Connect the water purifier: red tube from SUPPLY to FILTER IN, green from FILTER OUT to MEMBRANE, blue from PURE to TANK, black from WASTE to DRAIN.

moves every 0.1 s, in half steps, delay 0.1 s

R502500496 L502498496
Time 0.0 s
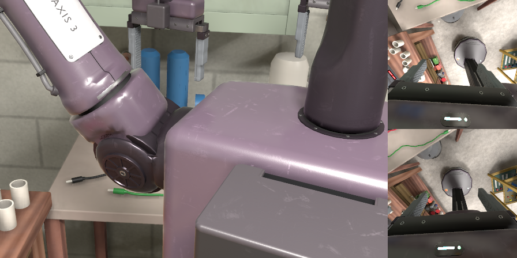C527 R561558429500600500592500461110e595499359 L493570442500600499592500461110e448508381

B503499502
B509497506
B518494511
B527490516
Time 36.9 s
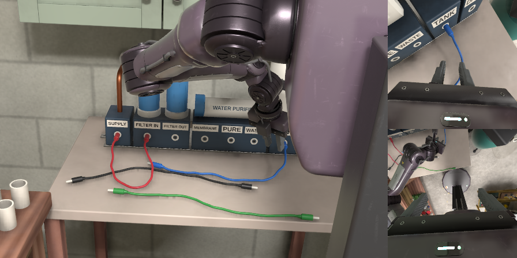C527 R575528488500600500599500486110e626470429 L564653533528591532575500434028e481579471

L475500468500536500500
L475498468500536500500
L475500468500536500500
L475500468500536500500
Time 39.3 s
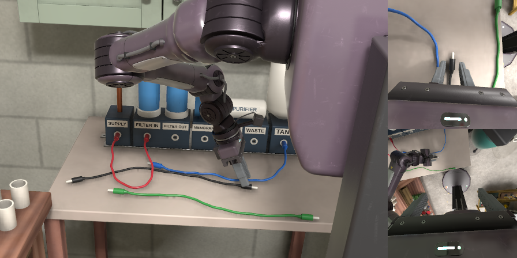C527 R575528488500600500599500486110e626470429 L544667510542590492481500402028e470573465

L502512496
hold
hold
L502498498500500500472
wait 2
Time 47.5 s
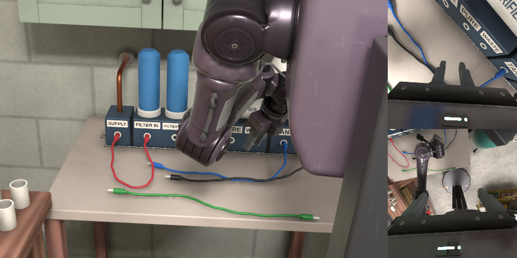C527 R575528488500600500599500486110e626470429 L545653533472591531573499568028e511607454

L401500469500464502500
L401500469500464502500
L401500471500462502500
L403500471500462500500
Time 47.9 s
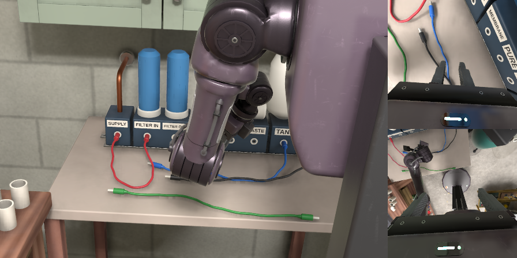C527 R575528488500600499599500486110e626470429 L525653527465591522554500584028e508611442

L407500470500464500500
L413504470500464502500
L432518476500464502500
L454530482502466502500
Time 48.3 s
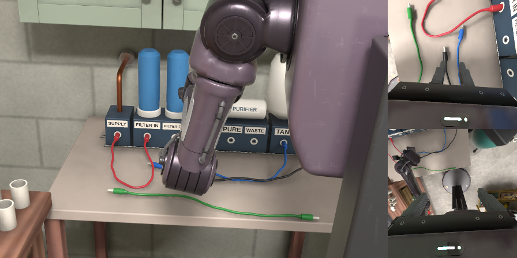C527 R575528488500600500599500486110e626470429 L502655521460591510524500597028e505613435

L477530490502474502500
L493524495500484500500
L502512498
hold
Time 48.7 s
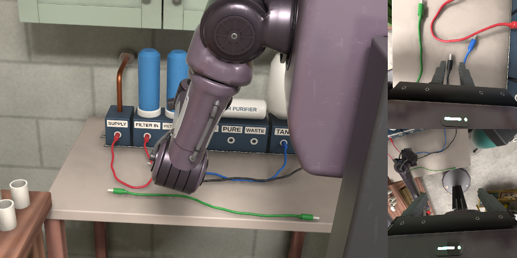C527 R575528488500600499599500486110e626470429 L497661519458591503507500600028e500612435

hold
L502498498
L502500498
L502508496
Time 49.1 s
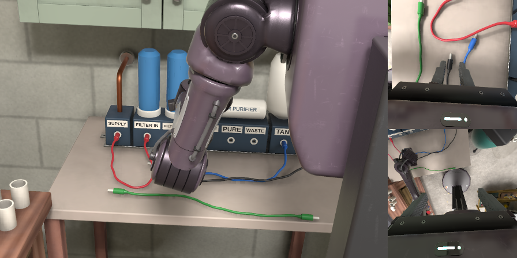C527 R575528488500600500599500486110e626470429 L497661519458591503508500600028e500611435

L500516496500502502500
L499528494500504504500
L499534492500504504500
L499530492500504504500
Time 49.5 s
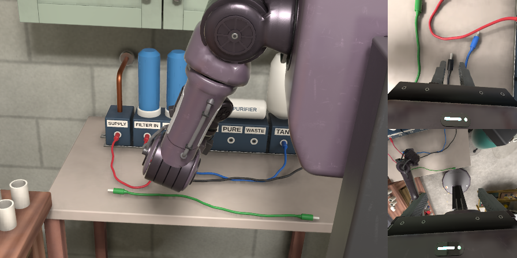C527 R575528488500600500599500486110e626470429 L497667518457590504510500600028e496610435

L501522494
L502510496502502502500
hold
L502498498500500500500
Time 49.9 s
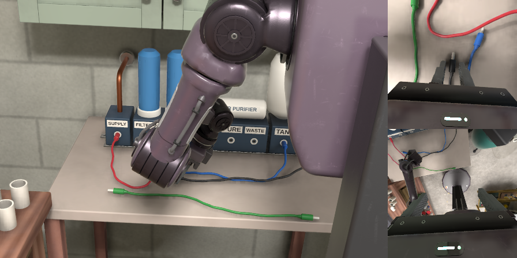C527 R575528488500600500599500486110e626470429 L497671518455589505511500599028e492608436

L502498498500500500472
hold
hold
hold
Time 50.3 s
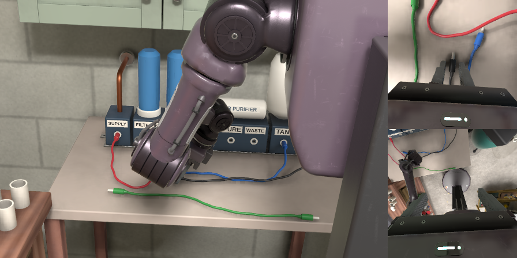C527 R575528488500600500599500486110e626470429 L497671518455589505511500599028e491608436

hold
hold
L502494498
L502482498500504500500
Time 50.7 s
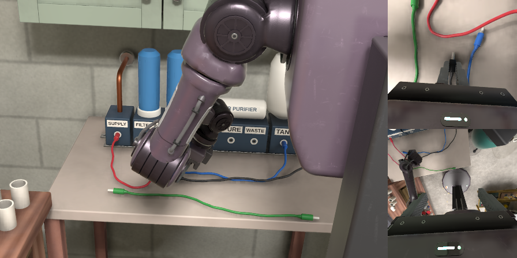C527 R575528488500600500599500486110e626470429 L497671518455589505511500599013e491608436

L502466500500510500500
L510448505500518500500
L523438510500528500500
L536448517500534500500
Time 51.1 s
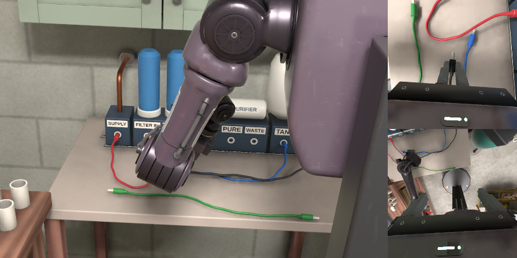C527 R575528488500600499599500486110e626470429 L498662519456589510522500598013e494610434

L544468524500536500500
L553484529498536500500e505492534
L557494529498536500500e499488538
L559498529500536498500e491486539
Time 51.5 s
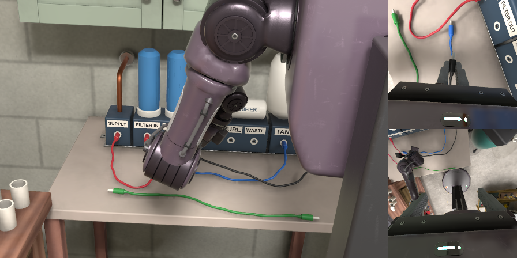C527 R575528488500600500599500486110e626470429 L507656524460589520545500589013e497610437

L559498529500536498500e487484539
L559496529500536498500e486482541
L559498527500536498500
L559498527500538498500
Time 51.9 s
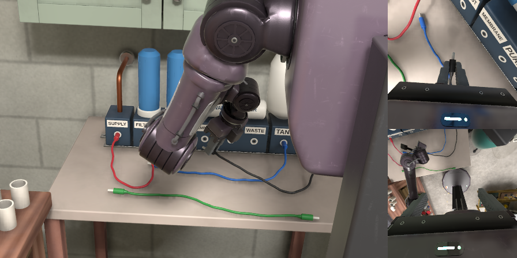C527 R575528488500600500599500486110e626470429 L520656530467590530568500573013e494606445

L561496529500538498500
L559496529500536500500
L561496527500536500500
L561498527500536498500
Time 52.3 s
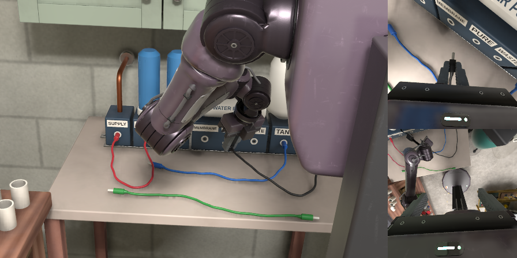C527 R575528488500600500599500486110e626470429 L534656538478590538588501548013e492601454

L561498527500536498500
L556500525500538500500
L554502521500538500500
L544510516498536498500
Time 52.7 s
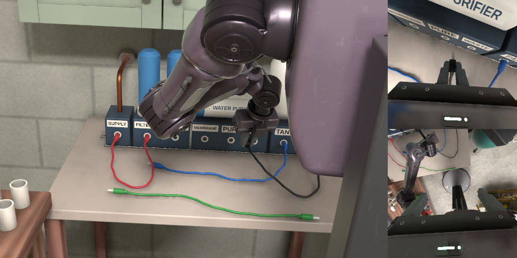C527 R575528488500600500599500486110e626470429 L547657544490590542598501521013e493596461

L533518511498532498500
L519518506500524500500
L506516499502516500500e493488511
hold
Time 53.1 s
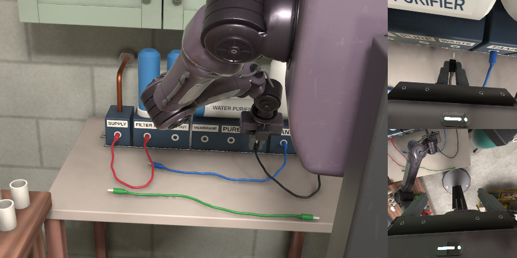C527 R575528488500600500599500486110e626470429 L553661547500591542600500500013e493593465

L502500496
L502498498500500500500
hold
L502498500
L503496506
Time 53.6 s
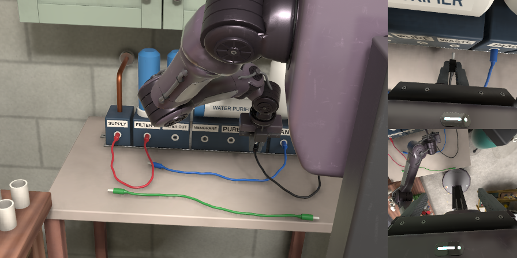C527 R575528488500600500599500486110e626470429 L553662546501590543600500498013e492592466

L503496514
L504496520
L504498522
L502498522502500500500
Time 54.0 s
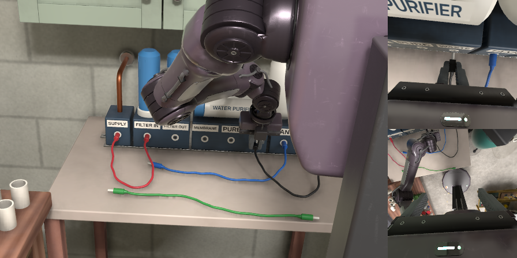C527 R575528488500600500599500486110e626470429 L553662550501591543600500498013e494592467

L502496520504500500500
L502494524506500499500
L502494524
L503494528506498499500
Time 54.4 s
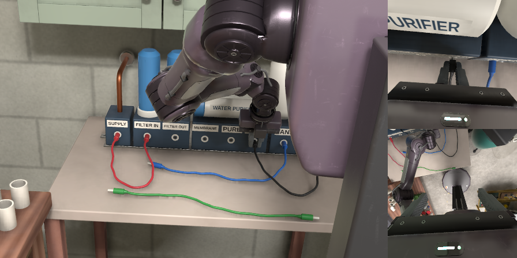C527 R575528487500600500599500486110e626470429 L553662553501590543600500497013e496591469

L501494532
L503494528
L502494522
L501494506504500498500
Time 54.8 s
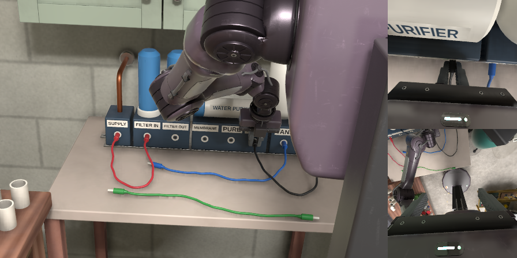C527 R575528487500600500599500486110e625470429 L553662554500590543600501498013e497591470

L501496490502500498500
L501496486500500500500
hold
hold
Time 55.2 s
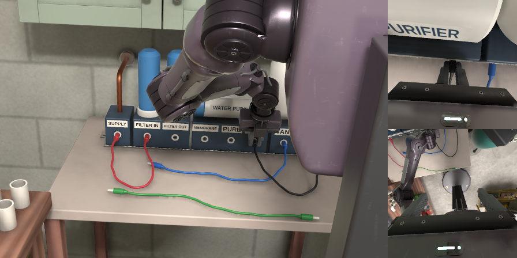C527 R575529489500600499599500486110e626470429 L553662554501590543600500498013e496591469

hold
L503496490500500500515
hold
hold
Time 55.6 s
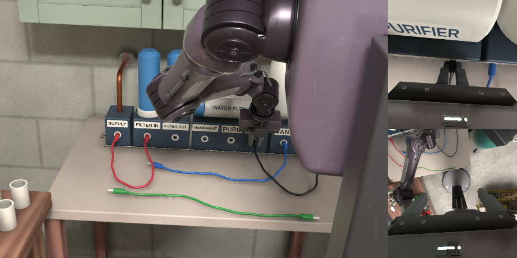C527 R575528488500600499599500486110e626470429 L553662554501590543600500498013e495591469

hold
L500496496
L499486490498494500500
L496474482500488500500
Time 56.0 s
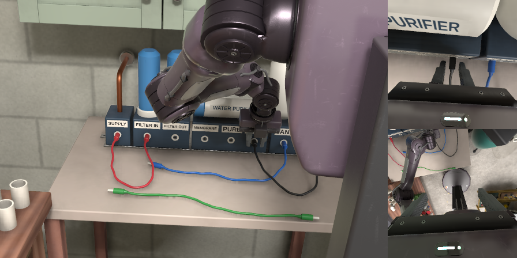C527 R575528487500600500599500486110e626470429 L553661553501590543600500498028e495592468

L485462471500478500500
L464458461500470502500e492512483
L441468465500466502500
L419484473500462500500
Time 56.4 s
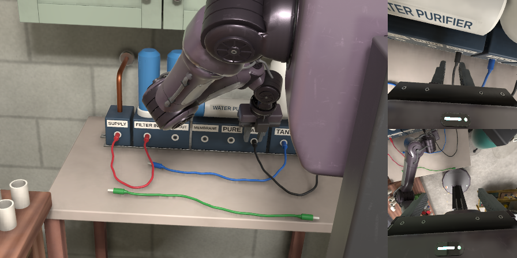C527 R575528488500600499599500486110e626470429 L549654547494590543599500513028e494594465

L410496478500462500500
L410500480500464502500
L410500480500462502500
L410500480500462500500e482504478
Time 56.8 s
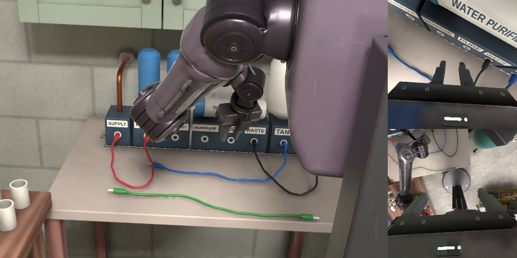C527 R575528488500600500599500486110e626470429 L530653542482590539591500541028e489597458

L410500478500464500500e482504478
L410498478500464502500e495516468
L412500478500462502500e508526459
L410500478500462502500e507520467
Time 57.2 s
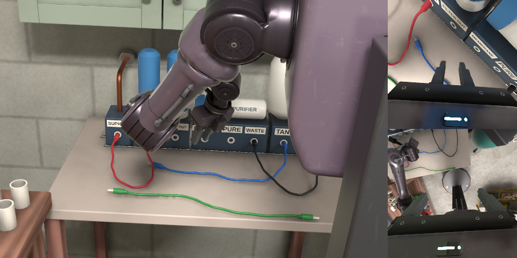C527 R575528488500600499599500486110e626470429 L510653538472590533576500565028e486600451

L413502476500464500500e498510480
L420506479500464500500e495504484
L436518482500464502500e495502486
L457530486500466502500
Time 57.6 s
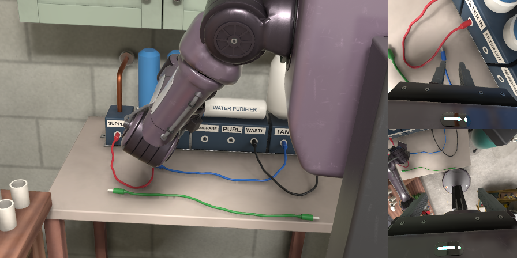C527 R575528488500600500599500486110e626470429 L490654534464590523555500584028e486603444

L479530492500474502500
L496522496500484502500
L502512496
hold
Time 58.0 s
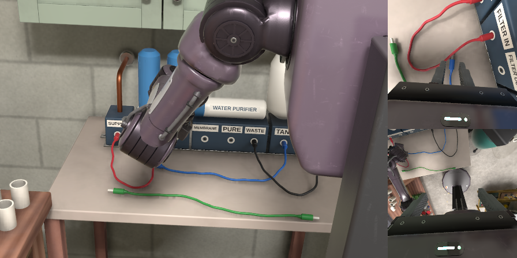C527 R575528488500600500599500486110e626470429 L484661533459590515537501593028e485603444

L502496498502500500500
L502496498
L502500498
L504508500500502498500
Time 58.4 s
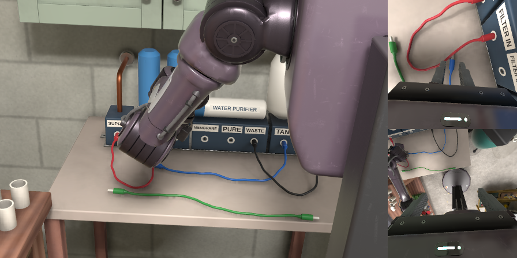C527 R575528488500600500599500486110e626470429 L484661532459590516536500593028e485602444

L504516502
L504526504500502498500
L504532504500502498500
L504530504
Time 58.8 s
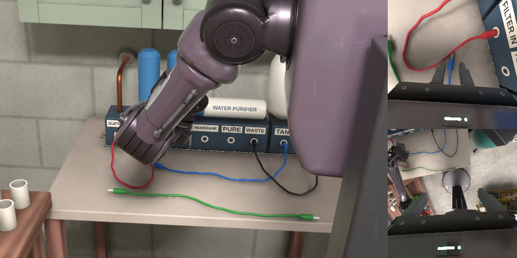C527 R575528488500600500599500486110e626470429 L484665533460590516537500593028e483601445

L504522502
hold
L502500498
hold
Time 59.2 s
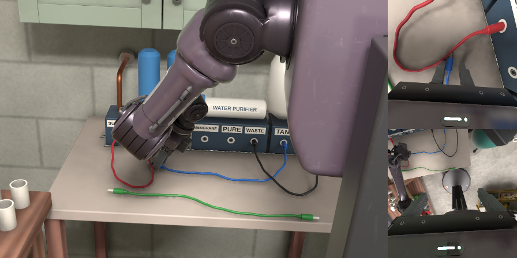C527 R575528488500600500599500486110e626470429 L485671534461591516538500593028e482600446

L502500496500502500472
hold
L502498498
hold
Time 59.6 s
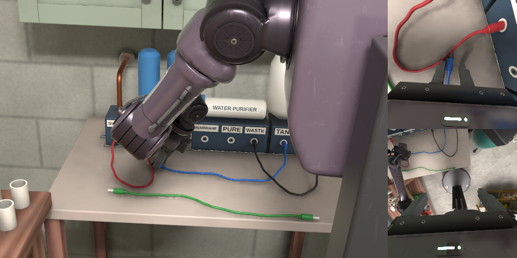C527 R575528488500600500599500486110e626470429 L485671534461591516538500592028e482600446

hold
hold
L504496498
L515494493
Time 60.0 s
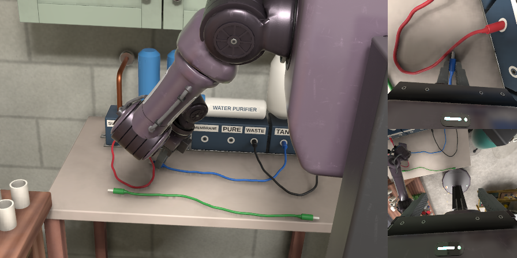C527 R575528488500600500599500486110e626470429 L485671534461591516538500592013e482600446

L527486486
L541464482500506500500
L549442482500516500500
L549440492500526500500
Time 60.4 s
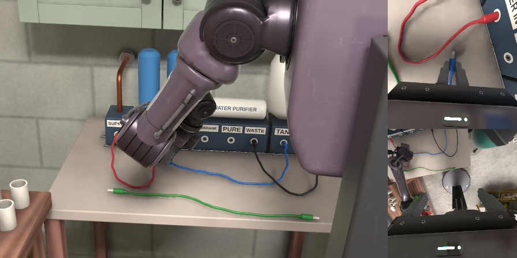C527 R575528488500600499599500486110e626470429 L491665532462591518542500591013e484602443

L549452504500532500500
L549472514500534500500e504494520
L552486521500536500500
L550492524500536500500
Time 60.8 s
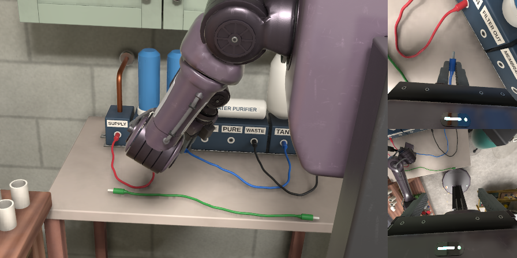C527 R575528488500600500599500486110e626470429 L502657533467591527563500578013e488605443

L554496521500536500500
L554496519500536500500
L554496519500534500500
L554496519500534500500
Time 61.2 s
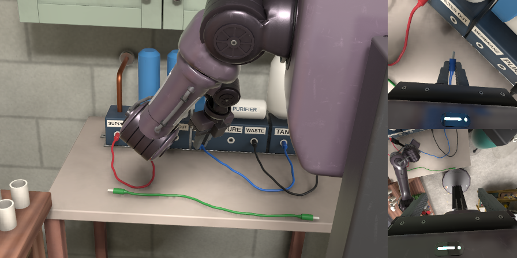C527 R575528488500600500599500486110e626470429 L514656538476591534582500558013e485601448

L554498519500536500500
L554498519500536500500
L554498519500536500500
L550500518502536498500
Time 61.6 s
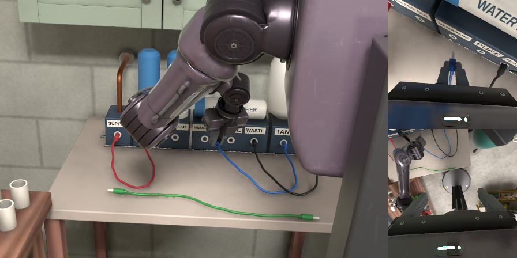C527 R575528488500600500599500486110e626470429 L526656543485591539594501533013e485598453

L545504514502534498500
L537510511500534500500
L531516507500532500500e496484518
L518518502500524500500
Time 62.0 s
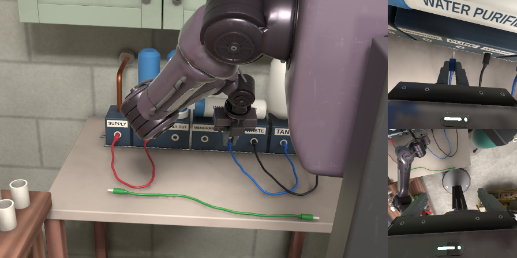C527 R575528488500600500599500486110e626470429 L535659546497591542600500507013e485595457

L506514501500514500500
L502508498
hold
hold
